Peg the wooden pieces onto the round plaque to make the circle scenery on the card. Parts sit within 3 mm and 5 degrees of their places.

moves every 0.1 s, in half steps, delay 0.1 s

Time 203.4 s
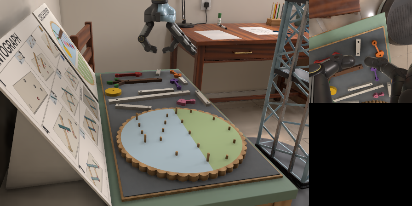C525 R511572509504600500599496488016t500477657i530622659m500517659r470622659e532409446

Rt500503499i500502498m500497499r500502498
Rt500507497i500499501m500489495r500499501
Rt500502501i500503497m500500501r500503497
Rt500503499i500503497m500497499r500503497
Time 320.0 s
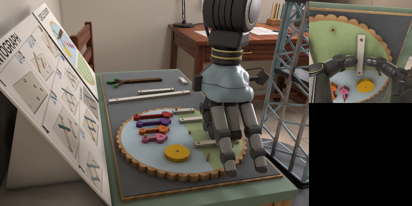C525 R542585380502600495523495403011t500482658i530622660m500516660r470622660e561408418

R488442532489500509500r500502498
R480434555484500516500r500503497
R475440574479500523500
R470454585480500525500
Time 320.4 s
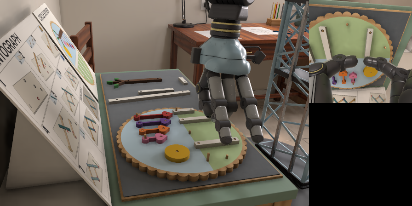C525 R539573388493599486524488404011t500482658i530625657m500516660r470622660e559395423

R464464596487500521500r500504496e466460546
R459472603493500516500e459470550
R456482609499500510500e458480548
R456488609505500504500r500503497e458486548
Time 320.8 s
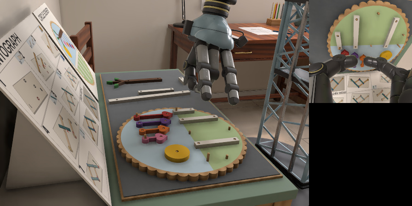C525 R530566408479595477526483405011t500482658i530625657m500516660r470622660e553385433

R455496608508500502500e457492549
R453502609508500502500e455498550
R455510608509498500500e451504555
R455516605512498493500e446510564
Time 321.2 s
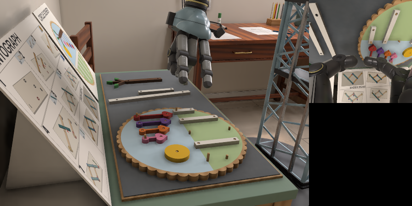C525 R520565431477596481527488405011t500482658i530625657m500516660r470621660e543383444

R456524598514500483500r500503497
R460530589516500475500
R463542578514498472500
R469552563512498473500r500503497
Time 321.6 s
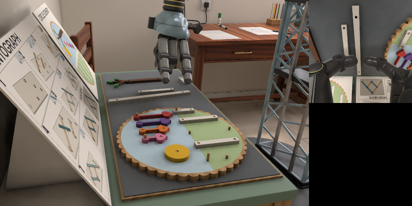C525 R511571452490599491527494404011t500482658i530625657m500516660r470620661e530386461

R479552541508500482500
R489540517
R499520503r500503497
hold
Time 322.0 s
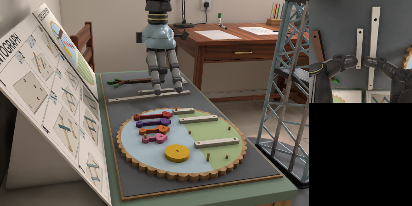C525 R508581459501600496527496404011t500482658i530625657m500516660r470619662e520396474

R498500501r500503497
Rr500503497
R500502500r500503497
R500512500
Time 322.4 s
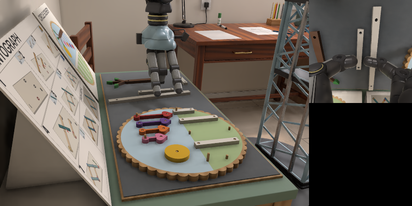C525 R508581459501600496527496404011t500482658i530625657m500516660r470616664e519397474

R501522502499500498500r500505496
R501528502r500506495
R499528503
R500524500r500505496
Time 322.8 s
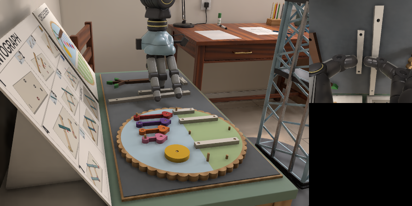C525 R508586459502600495527495404011t500482658i530625657m500516660r470618663e518401475

R500518500r500505496
R501512502r500505496
R500506500r500504497
R500502500
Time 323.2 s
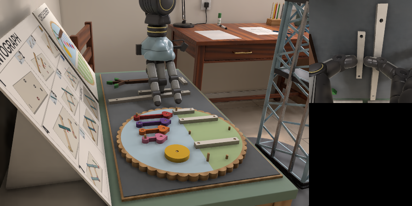C525 R508589459502600495527495404011t500482658i530625657m500516660r470623659e517405474

hold
Rt500504500m500497500
Rt500505500m500495500
hold
Rt500500499m500499499
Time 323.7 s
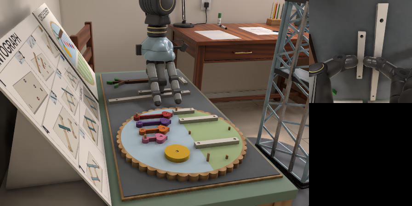C525 R508589459501600495527495404008t500483658i530625657m500515660r470624658e517406474

Rt500501498i500497503m500497498r500498501
Ri500495504r500496503
R500500500t500502499i500494505r500496504
R500496500i500495504r500498501
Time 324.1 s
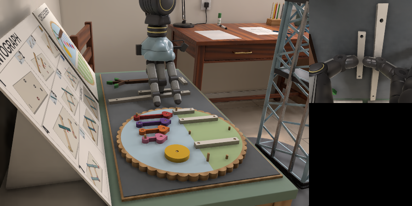C525 R508589459501600495527495404007t500484657i530621660m500514659r470617663e517406474

R500490500i500494505
R500482500i500494504r500499500
R500476500r500495504
R500474500
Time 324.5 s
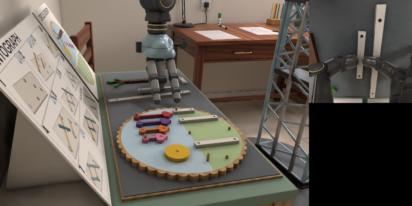C525 R508587459501600495527495404007t500484658i530614666m500514660r470616664e518404475

R500480500i500497502r500495504
R500490500
R501498502r500500499
hold
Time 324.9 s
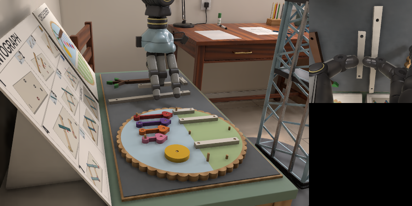C525 R508583459501600495527495404007t500484658i530611668m500514660r470611668e518400475

Rr500499500
R501492497
R504478491499500503500
R512464477496502509500
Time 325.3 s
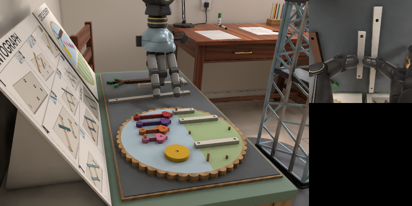C525 R508582459501600495527495404007t500484658i530610668m500514660r470611667e518399475

R523460460493502520500
R533462440489502529500e563464396
R540468428488502532500
R543476421487502526500
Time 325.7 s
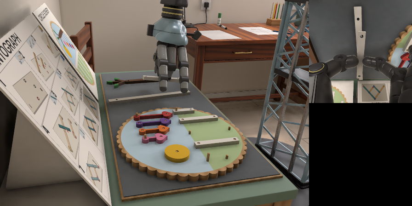C525 R513574449486598489526493404007t500484658i530610668m500514660r470610668e527391462

R546482410490500515500
R547488403491500505500
R549492399493500499500
R548498402494500497500
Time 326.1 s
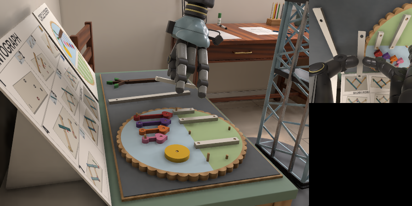C525 R523571430477596482526488404007t500484658i530610668m500514660r470610668e540389444

R548502402495500496500
R547508403500500491500
R542512408508500482500
R536518416516500475500
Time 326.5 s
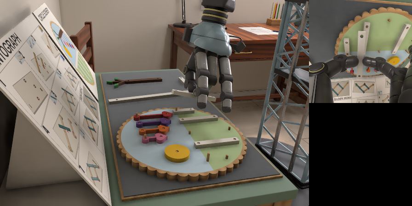C525 R533572409483597481525485404007t500484658i530610668m500514660r470610668e550389433

R530522426521500472500
R525526442521500477500
R515528464513500486500
R508524482
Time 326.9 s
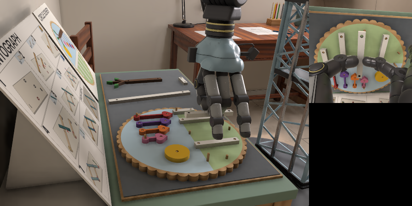C525 R540577395499600495524495403007t500484658i530610668m500514660r470610668e557395425

hold
hold
hold
hold
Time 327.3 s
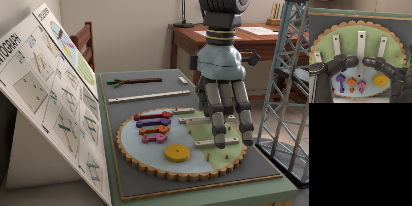C525 R541579394501600495524495403007t500484658i530610668m500514660r470610668e557399423

hold
R498502501501500497500
R499506503
R499508503
R500510500
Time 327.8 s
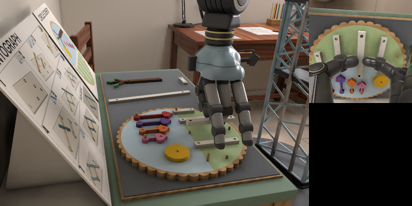C525 R541580394502600496524495403006t500484658i530610668m500514660r470610668e556399424

R500510500
R500512500
R500512500
R500510500
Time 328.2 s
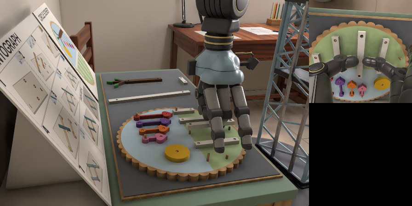C525 R541582394502600496524495403006t500484658i530610668m500514660r470610668e556402424

R501510502
R501512502
R501512502
R500508500
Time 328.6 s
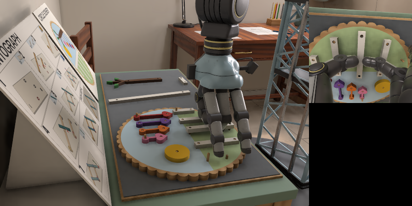C525 R541585394502600496524495403006t500484658i530610668m500514660r470610668e555404423

hold
hold
R500500500
Rt500501500m500499500
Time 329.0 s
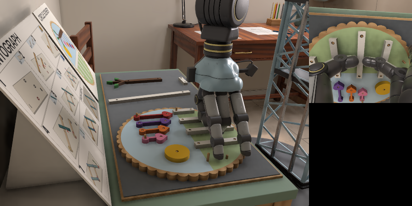C525 R541586394502600496524495403006t500484658i530610668m500514660r470610668e555405423

Rt500500499m500500499
Rt500499500m500501500
hold
Rt500498500m500502500
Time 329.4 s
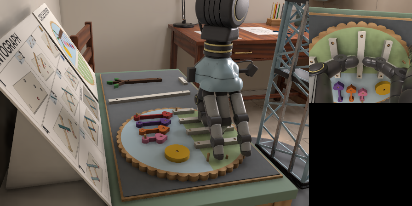C525 R541586394502600496524495403007t500484657i530610668m500514659r470610668e555405423

Rt500499500i500506496m500501500r500506496
R497488502t500497500i500510493m500502500r500510493
R496472505i500511491r500511492
R488452523496500505500i500509493r500509493
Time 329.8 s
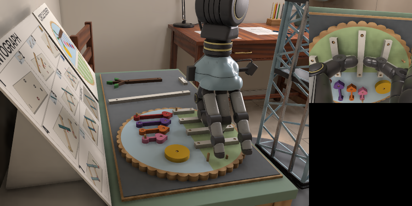C525 R540584394502600495523495403011t500482658i530617664m500516660r470617663e555404423

R478440547489500513500i500506495m500501500
R466438567483500519500r500503497
R460448580481500524500r500502498
R453460588484500525500i500501499e468460550
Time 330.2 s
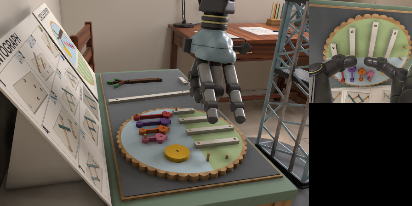C525 R535572404491599486524489404013t500481657i530624658m500517660r470623658e552392430

R449468593491500521500e465472549
R444476600497500515500e462480551
R440482602503500510500e461484554
R441490604506500506500e459490557
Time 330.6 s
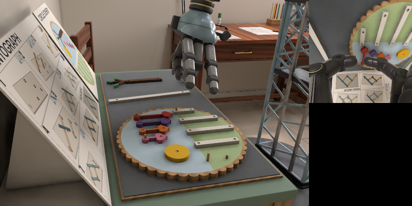C525 R523566425478596481526487404013t500481657i530623658m500517660r470624657e545384441

R440494602506500503500
R438498603506500503500
R438502603506500503500
R440508602509500500500
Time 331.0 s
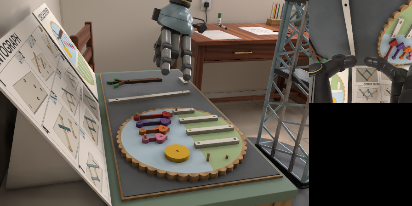C525 R509565446475596485527492404013t500481657i530623658m500517660r470624657e535383454

R439514600510500494500
R445518590508500486500
R453522576507500480500
R457524567508500477500
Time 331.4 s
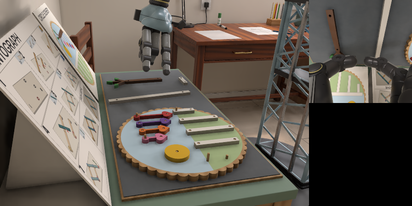C525 R497568466481598491527496404013t500481657i530623658m500517660r470624657e525385471

R462532560507500476500
R464540554506500474500
R472544545503500480500
R482540526
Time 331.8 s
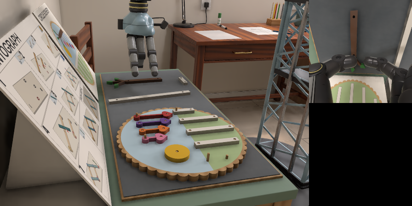C525 R489575479499600496527496404013t500481657i530623658m500517660r470624657e515393494

R494530510499500498500
hold
R500504500500500500500
hold
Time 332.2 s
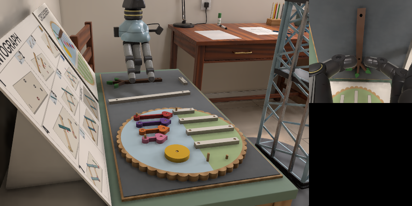C525 R488581481501600496527495404013t500481657i530623658m500517660r470624657e511400502

R502500499
hold
R500500500
R498512501
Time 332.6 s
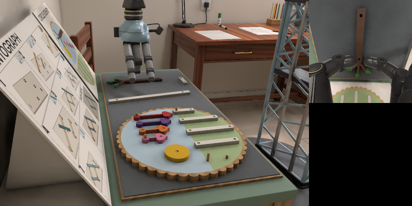C525 R488581481501600496527496404013t500481657i530623658m500517660r470624657e511400501

R496524500
R497530502
R496528500
R500524500
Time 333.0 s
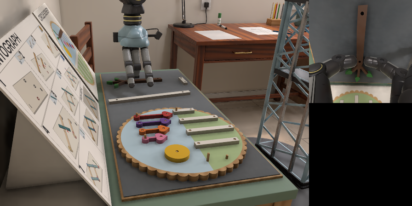C525 R487586482501600496527496404013t500481657i530623658m500517660r470624657e511404501

R500516500
R500510500
R500506500
hold
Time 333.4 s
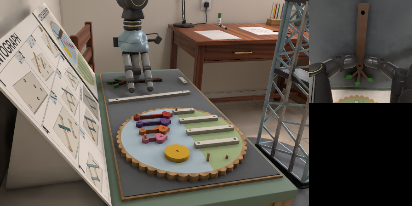C525 R487589481501600496527496404013t500481657i530623658m500517660r470624657e510408501

hold
Rt500502500m500499500
Rt500505500m500496500
hold
Rm500496500
Rt500500499i500501499m500498499r500499501
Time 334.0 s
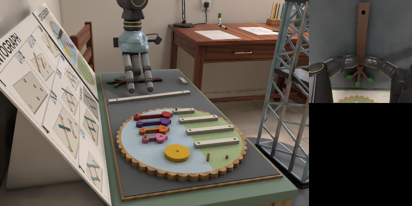C525 R487589481501600496527496404010t500483658i530623658m500516660r470624657e510408501

Rt500502498i500498502m500495497r500495504
Ri500494505r500493506
R500498500t500503498i500493506r500492506
R501494502i500492506m500495498r500492506
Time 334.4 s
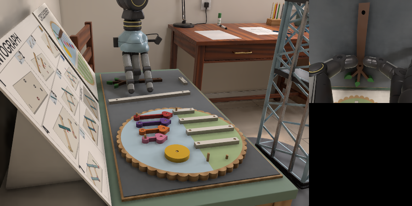C525 R487589481501600496527496404009t500483658i530619662m500515660r470619661e510408501

R500486500i500494504r500492506
R500480500i500495503r500492505
R500474500i500494504r500492505
R500474500i500492505r500492505
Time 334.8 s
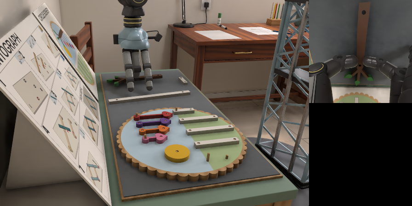C525 R487586482501600496527496404009t500483658i530611668m500515660r470610668e510405501

R500482500i500492505r500493504
Ri500495503r500493504
Ri500497502r500493504
hold
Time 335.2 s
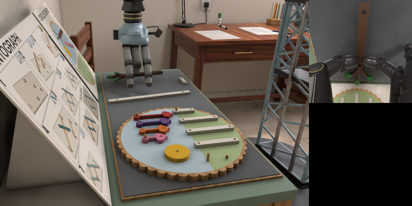C525 R487583482501600496527496404009t500483658i530603673m500515660r470602673e511402501

R500498500
R502486495
R502470487499498503500
R504458470499488510500
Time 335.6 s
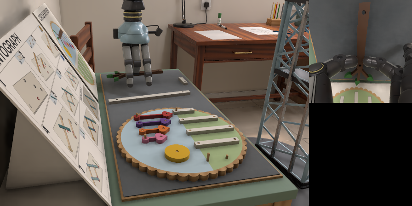C525 R487581481501600496527495404009t500483658i530602674m500515660r470598675e511401501

R510456456499478519500
R511462441497474524500
R512470436498472529500e545470379
R514476435499468528500e551480373
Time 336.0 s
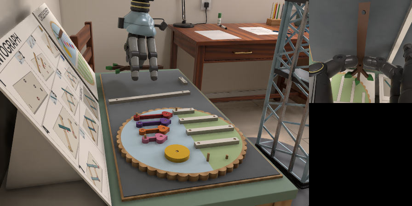C525 R489573470488599493542498409009t500483658i530602674m500515660r470598675e517391487

R512478431500466525500e556488375
R514482426500466521500e556496387
R512486422503466517500e553500402
R512490422504464511500
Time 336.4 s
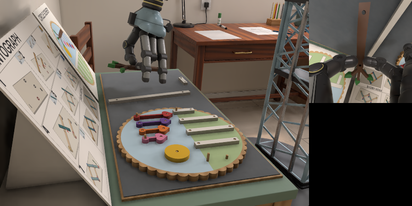C525 R492568456474596487563507422009t500483658i530602674m500515660r470598675e527388463

R513492420507464508500
R513494420506464506500
R514496419506464506500
R511498421507464505500
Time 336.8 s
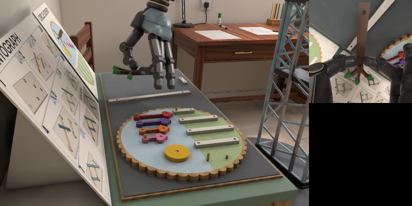C525 R494567438472595483581514442009t500483658i530602674m500515660r470598675e537388449

R510498419507464505500
R512502418506464506500
R513504420506464506500
R511506421506464503500
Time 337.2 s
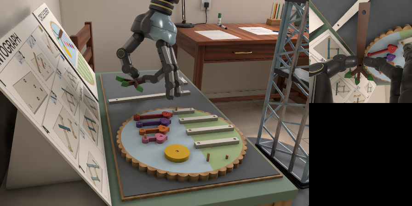C525 R497567421473594481592519467009t500483658i530602674m500515660r470598675e544390439

R511508421510464497500
R511512425513464490500
R509514426515466485500
R505516431517468481500e413546587
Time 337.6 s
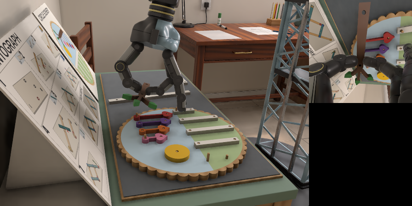C525 R500569404481597483598518495009t500483658i530602674m500515660r470598675e543392438

R502516435518468479500e423568575
R506524437519470476500
R506532442515474478500
R504534459509482483500
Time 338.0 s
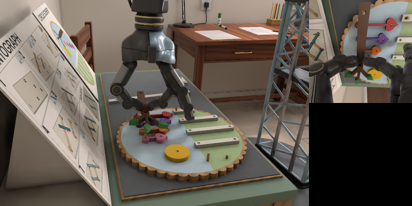C525 R502574390499600495598502519009t500483658i530602674m500515660r470598675e528405452

R503532477
R502520492
hold
hold
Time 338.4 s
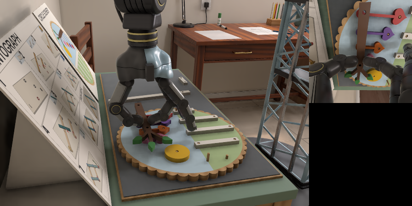C525 R502579386505600498597496525009t500483658i530602674m500515660r470598675e526418453

hold
R498500501499500498500
R496502497496500497500
R494504497494500497500
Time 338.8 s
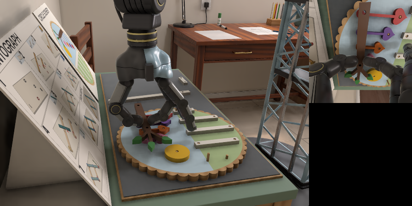C525 R502579386505600497597496524009t500483658i530602674m500515660r470598675e525419454

R496506497495500498500
R499508498
R500512500
R500512500
